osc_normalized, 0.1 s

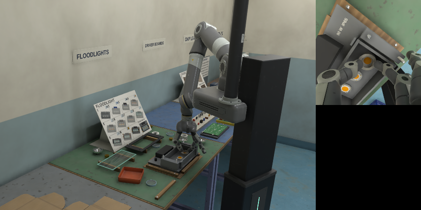R 327 20 65, -1 -2 -100, -56 -83 3, 23, tips 0 -24 176, 30 96 176, 0 23 178, -30 101 174. Base. Camera -852 1114 830, 76 -57 -31, -59 -81 4

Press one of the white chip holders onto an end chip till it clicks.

[-0.002, 0.000, -0.015, 0.000, 0.000, 0.000, 0.89, 0.000, 0.000, 0.000, 0.000, 0.000, 0.000, 0.000, 0.000, 0.000, 0.000, 0.000, 0.000, 0.000, 0.000, 0.000]
